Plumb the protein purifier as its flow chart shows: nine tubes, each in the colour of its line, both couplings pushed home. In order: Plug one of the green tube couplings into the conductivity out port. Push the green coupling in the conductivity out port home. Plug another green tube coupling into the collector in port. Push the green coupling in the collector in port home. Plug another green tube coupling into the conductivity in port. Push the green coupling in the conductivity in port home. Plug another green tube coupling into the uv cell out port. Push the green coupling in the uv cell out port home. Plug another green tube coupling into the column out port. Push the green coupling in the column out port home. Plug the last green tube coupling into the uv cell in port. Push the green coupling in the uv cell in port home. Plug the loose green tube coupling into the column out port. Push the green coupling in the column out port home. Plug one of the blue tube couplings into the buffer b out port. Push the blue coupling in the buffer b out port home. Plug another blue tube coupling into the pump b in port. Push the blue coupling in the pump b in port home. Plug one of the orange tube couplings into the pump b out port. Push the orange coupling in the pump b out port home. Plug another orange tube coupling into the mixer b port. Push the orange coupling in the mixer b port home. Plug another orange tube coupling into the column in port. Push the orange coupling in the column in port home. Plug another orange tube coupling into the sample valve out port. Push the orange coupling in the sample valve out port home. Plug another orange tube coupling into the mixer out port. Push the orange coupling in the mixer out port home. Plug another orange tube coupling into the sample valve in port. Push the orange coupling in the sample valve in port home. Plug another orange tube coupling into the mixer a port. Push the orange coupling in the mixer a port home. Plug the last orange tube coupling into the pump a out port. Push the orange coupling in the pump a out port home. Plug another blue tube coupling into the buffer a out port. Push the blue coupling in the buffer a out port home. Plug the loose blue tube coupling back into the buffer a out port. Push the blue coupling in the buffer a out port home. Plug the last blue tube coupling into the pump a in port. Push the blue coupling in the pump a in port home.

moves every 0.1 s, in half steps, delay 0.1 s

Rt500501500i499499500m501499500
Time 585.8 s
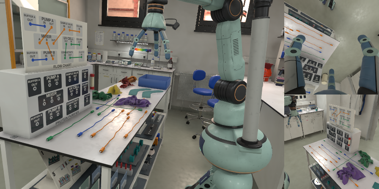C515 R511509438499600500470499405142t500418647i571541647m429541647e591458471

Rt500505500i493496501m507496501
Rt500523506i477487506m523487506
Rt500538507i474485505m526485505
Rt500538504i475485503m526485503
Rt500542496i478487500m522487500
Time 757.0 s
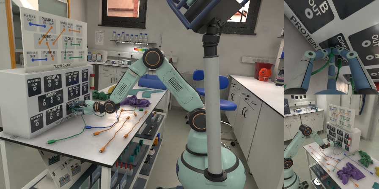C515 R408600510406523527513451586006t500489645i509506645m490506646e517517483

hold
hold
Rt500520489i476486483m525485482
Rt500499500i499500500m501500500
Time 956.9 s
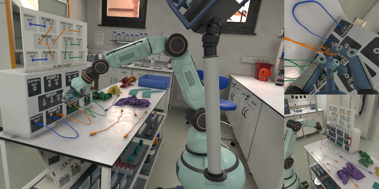C515 R414574467436576510425435513018t500529602i511498641m489499641e538500470

R440518534503518500500
R453514521
R476506510
hold
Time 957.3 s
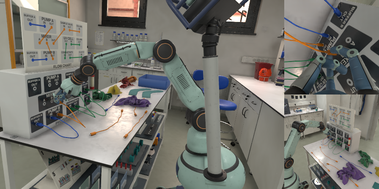C515 R403577474438576518427435520018t500529602i511498641m489499641e526508469

R500500500
hold
hold
R499500501497502491500
R494498503494504483500
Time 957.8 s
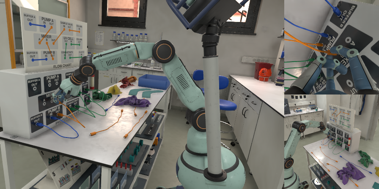C515 R402577474438576518427435520018t500529602i511498641m489499641e525508469

R491498503493506479500
R493500501492506477500
R494500503493504479500
R494500503494504480500
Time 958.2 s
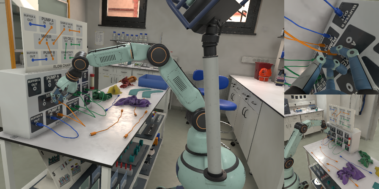C515 R401577474450585516419447526018t500529602i511498641m489499641e519513469

R496500501496502487500
hold
hold
hold
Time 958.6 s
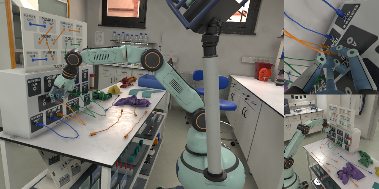C515 R401577475459590514415456529018t500528602i511498641m489499641e514518469

R499498499500500497500
R497496500
R487498504
R479500507
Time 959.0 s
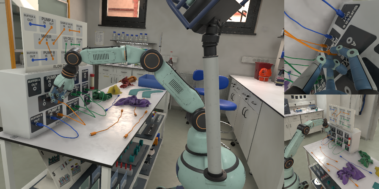C515 R401576475460590514414457529018t500529602i511498641m489499641e512520469

R475500506
R477498506
R480496506
R484498504
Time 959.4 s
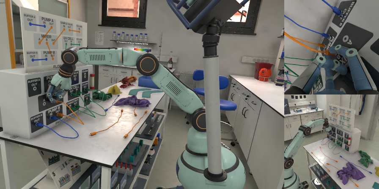C515 R397576475460591514414458529020t500528602i511493640m488494640e508524469

Rt500500493
R489500503t500499494
R499500501t500499494
R507502499t500499495
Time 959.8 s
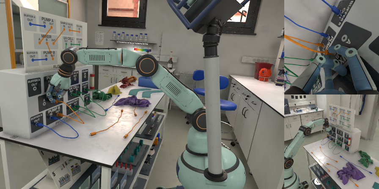C515 R396576476460590514414457529020t500527598i511492639m488492639e508525469

R507500499t500501502
hold
hold
hold
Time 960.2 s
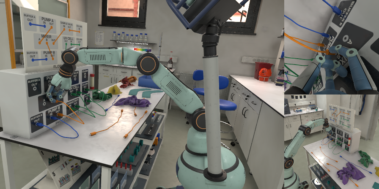C515 R397576476460590514414457529018t500527598i511495641m489495640e509523469

R496502501504500513500
R493506501507500524500
R490502501506500520500
R486500503
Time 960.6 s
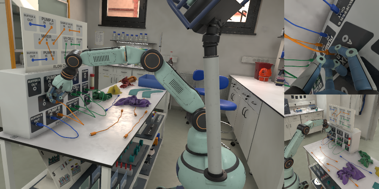C515 R397577476450585517419448527020t500527599i511493640m488494639e514518469

R484500504
R490500504
R501500501
R513500499
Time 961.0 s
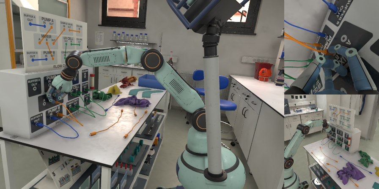C515 R396577476450585517420447527020t500527599i511492639m488492639e513519469

hold
hold
R501498499
hold
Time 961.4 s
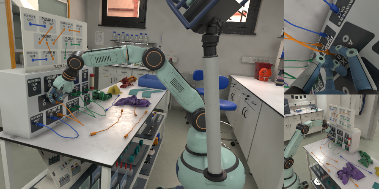C515 R397577476449585517420447527018t500527599i512495641m489496640e515517469

hold
hold
Rt500501502i502503500m499503499
Ri510506498m490506498
Rt500501502
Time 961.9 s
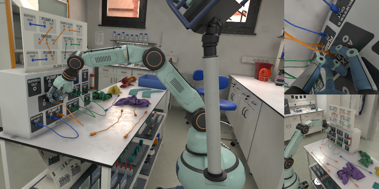C515 R397577475449585517420447527019t500527600i513497641m488497640e515517469

Rt500501502i511507500m488507500
Ri504507505m496507506
Ri497506505m503505505
Ri494504504m507503504
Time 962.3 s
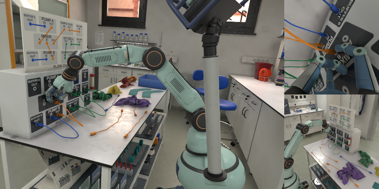C515 R397577475449585517420447527033t500529602i522507644m478507643e515517469

Ri495502503m505502503
Rm502502503
Ri499501501
hold
Rm501500500
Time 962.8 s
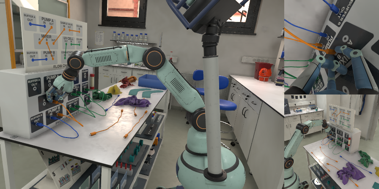C515 R397577475449585517420447527029t500529602i517509646m483509647e515517469

R501496501t500488520i501501500m499501500
R507474499t500452542i504503500m496503500
R513452496t500455537
R513454496496500504500t500464521
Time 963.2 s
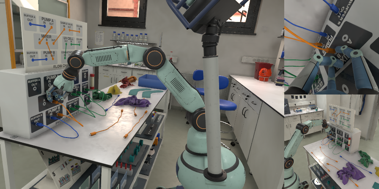C515 R398575475449585517420447527020t500513625i518510646m482510647e516516469

R511470497490500510500t500485506
R510480499480502520500t500493502
R510484499470504530500
R511492497464508535500
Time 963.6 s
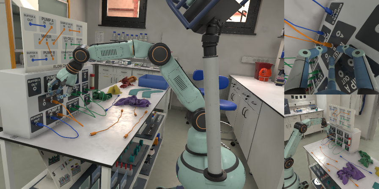C515 R400567474443581511425443532031t500477646i521512646m479512647e523510470

R513498496462514538500
R510508493462520541500
R504514493464524544500
R500520497467530544500
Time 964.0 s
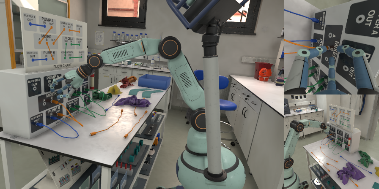C515 R402566473422563497446436555032t500476646i521512646m479512647e534503473

R499522501473538544500
R497522500480544542500
R497524503486548540500
R496530504491540528500
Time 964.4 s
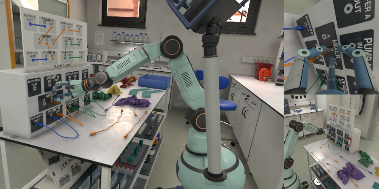C515 R401570473407536510485439578032t500476646i521512646m479512647e533503471

R494536503497528517500
R496532501500514508500
R497526500501506501500
R499514501
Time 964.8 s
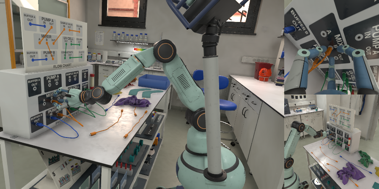C515 R400576474407523529511442581032t500476646i521512646m479512647e525508468

hold
hold
R497500500500498500500t500504500i496497500m505497500
R496502499
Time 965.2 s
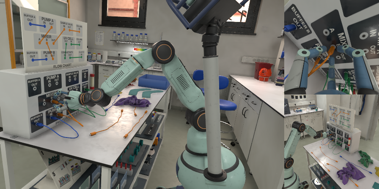C515 R400578475408523530511442581032t500476646i521512646m479512647e524509467

Rt500504500i496498500m505497500
Rt500504500i496498500m505497500
Rt500504500i496498500m505497500
R499500501t500504501i496497500m505497500
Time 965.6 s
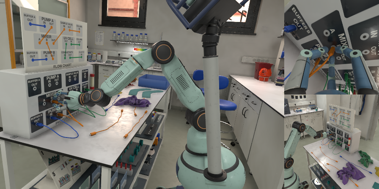C515 R400578474407523529511442581018t500483646i515509647m486508647e524509467

Rt500504501i496497500m505497500
Rt500505500i496497500m505497500
Rt500500499i495498500m501499499
R497500500t500508496i491495495m510494494
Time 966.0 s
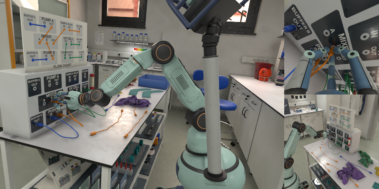C515 R400578475407523529511442581011t500485648i512507647m489506648e524509467

Rt500523487i475486481m527484479
R496500501t500530481i468482471m534481470
R494500503t500528482i469482473m533481471
R490502504t500529481i468481471m534480468
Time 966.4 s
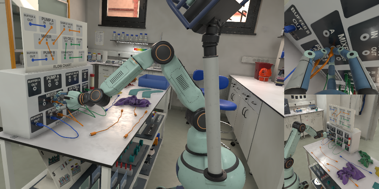C515 R399578475407523529511442581007t500487646i510506646m491505646e524509467

R486502506t500531478i465479466m537478463
R482502507t500534475i463478461m540477458
R479502510t500535472i462477458m541477455
R477504508t500535473
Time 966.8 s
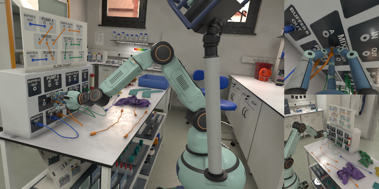C515 R398578475407523529511442581006t500488646i509506645m491505646e523510467

R479504507i461478458
hold
hold
R491504503
R497502503
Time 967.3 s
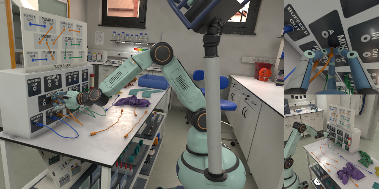C515 R397578475407523529511442581006t500488645i510506645m491506646e522510468

R501502501
R503502500500500500500
R503502500
hold
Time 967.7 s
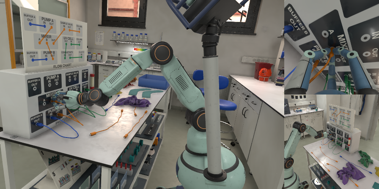C515 R398578475407523529511442581006t500488645i510506645m491506646e523510468

R503500500
hold
Rt500528481i468481471m533480469
Rt500510495i487493493m513492492
Rt500499500i501500500m499500500
Rt500497500i502501500m498501500
Rt500496499i503502499m496502499
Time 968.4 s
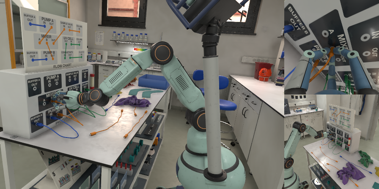C515 R398578475407523529511442581012t500485646i512507646m489507647e523510468

Rt500490500i509505500m489506500
Ri510506500
Rt500495501i506504501m493503501
R501496499
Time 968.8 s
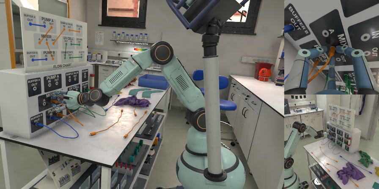C515 R398578475407523529511442581030t500477646i520512646m480512646e523510468

R516476496499498501500
R535458490497496503500
R569456482496488499500
R599464478493480493500
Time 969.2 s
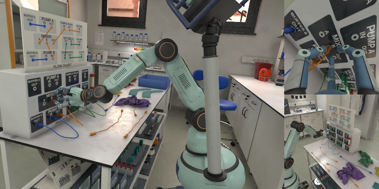C515 R403572474406523526509443582032t500477646i521512646m479512647e528506468

R616476489490478487500
R619490509489482483500
R609498542492490480500t500499500
R600500570493496479500
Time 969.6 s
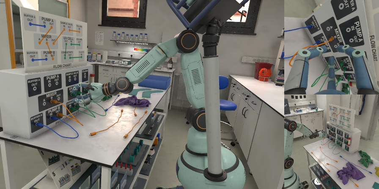C515 R428568473406532511493448585032t500477646i521512646m479512647e551495472

R584500588494504477500
R574500598499510476500
R560500595503514475500
R552502589504516476500
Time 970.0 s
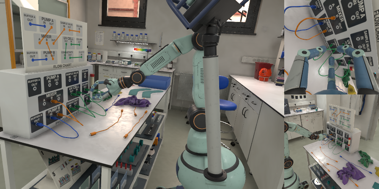C515 R446569491413547513487452587032t500476646i521512646m479512647e570491472

R549504592506518475500
R553506605509524469500
R555512612512528466500
R556520619516534465500
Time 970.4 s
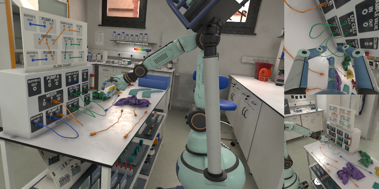C515 R457570511427562527490450586032t500476646i521512646m479512647e575490469

R553528619519536465500
R549538612520536463500
R546554604521534462500
R538572592521530462500
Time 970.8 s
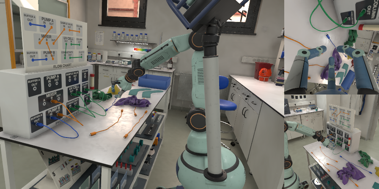C515 R470580538458573554496440580032t500476646i521512646m479512647e564492472

R529586575520524463500
R521596552517516466500
R511586531513510473500
R506572514507506479500
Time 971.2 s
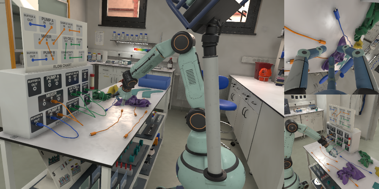C515 R475597550481574565491433574032t500476646i521512646m479512647e550496479

R503548506503502486500
R501522501
hold
hold
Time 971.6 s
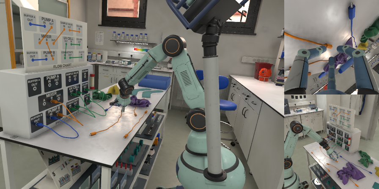C515 R476605551489573567487432572032t500476646i521512646m479512647e541500483

hold
Rt500518499i502501500m498501500
Rt500528489
Rt500534478
Rt500532469
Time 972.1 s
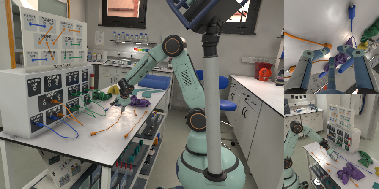C515 R476605551488573567487432572023t500492644i522513646m478513647e541500483

Rt500525472
Rt500515481
Rt500505487
hold
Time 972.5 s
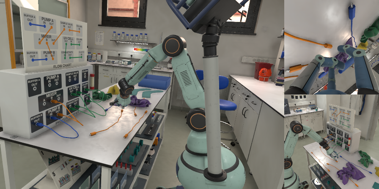C515 R476605551488573567487432572038t500528608i523513646m477513647e541500483

Rt500500495
Rt500500497
Rt500500498
hold
R500502500
R499510499501500501500
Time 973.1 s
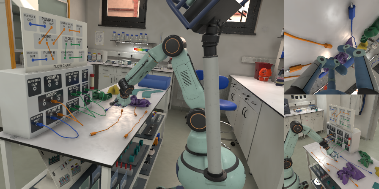C515 R476605551488573567487432572038t500528601i523513646m477513647e541500483

R500522497501500504500t500500501
R500530497500502503500
R500532497t500500501
R499528499t500500501
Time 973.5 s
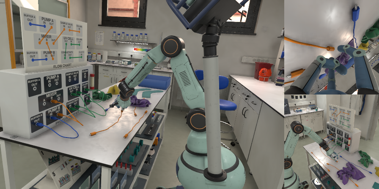C515 R476609551488573568489431572038t500528601i523513646m477513647e539502484

R500522500500500497500
R500512500
hold
hold
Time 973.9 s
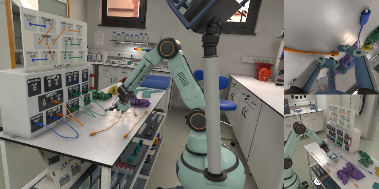C515 R476614551489573568488432572038t500528602i523513646m477513647e535504485

hold
Ri488493500m513493499
Ri482489494m519489493
Ri481489492m520489491
Ri480486486m520487486
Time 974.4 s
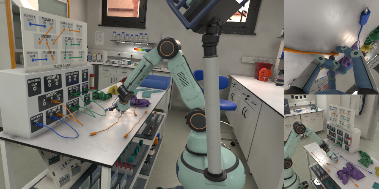C515 R476613551489573568488431572026t500528602i515510646m486509646e535504485

Ri480487486m520487486
Ri480488485m520489485
Ri479491485
Ri479493486m520492487
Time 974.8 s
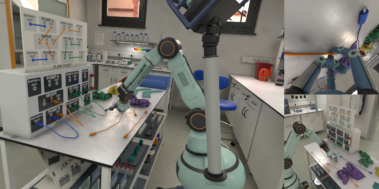C515 R476613551489573568488431572019t500528602i512503643m488503643e536503485

Ri479494487
hold
hold
R508484503
R518456507497496500500
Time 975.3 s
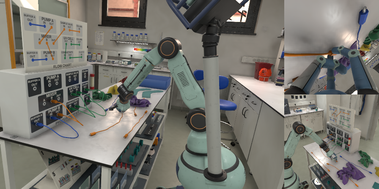C515 R476613551489573568488431572019t500528602i512501642m488502643e536503485

R535428507499488501500
R551412503500482500500
R557410495499478499500
R555414488497474500500
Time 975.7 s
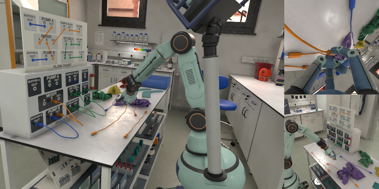C515 R484597552482573566481432571018t500528602i511499641m488497642e550496480

R547424485499474501500
R535432485500478500500
R521442485500480497500
R510444484499480499500
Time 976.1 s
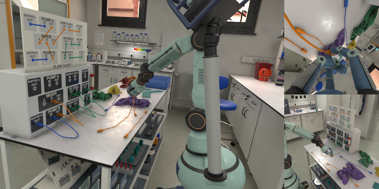C515 R493580548470573561469432566018t500528602i511499641m488497642e571490468

R494442480499478499500
R477442480499474499500
R449444480499468499500
R427446483499464499500
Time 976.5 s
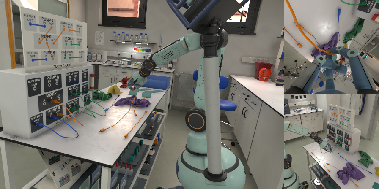C515 R491568544460574554457433560018t500528602i511499641m488497642e579490461

R408454487499462499500
R401462491499462499500
R395470497500462500500
R393476499499462501500
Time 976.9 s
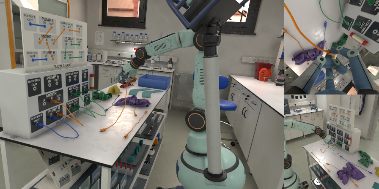C515 R471558541448575541441434546018t500528602i511499641m488497642e573490466

R390482502497462500500
R391486506500466500500
R394490512500470500500
R395496516499474501500
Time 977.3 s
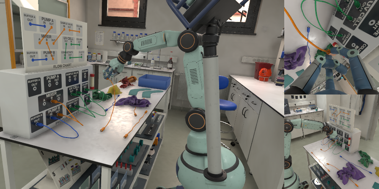C515 R447554541440576526430435530018t500528602i511499641m488497642e558493476

R402504521499480501500
R416512521500488500500
R435514519501494501500
R455512514
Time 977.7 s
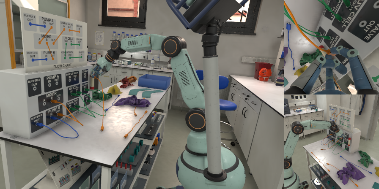C515 R426555545438576517427435521018t500528602i511499641m488497642e539503489

R476506507
hold
hold
hold
